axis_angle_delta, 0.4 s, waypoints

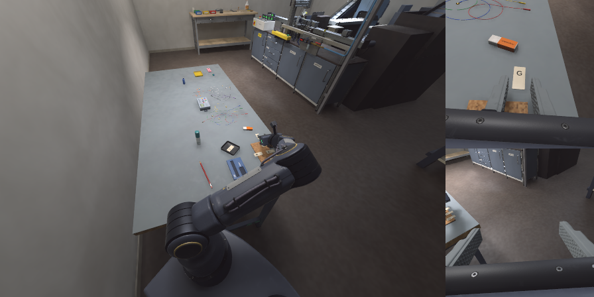R 323 -333 294, 91 25 -34, 27 -96 1, 110. L 685 289 42, 49 69 -53, 82 -58 0, 31. Camera 33 49 658, 51 43 -74, 64 -77 0

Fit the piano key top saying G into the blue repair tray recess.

right position: 0.0 0.0 0.0; rotation: -0.48 -0.87 -0.06 0.1
left position: 1.2 1.7 -1.9; rotation: 0.07 0.11 -0.99 0.5
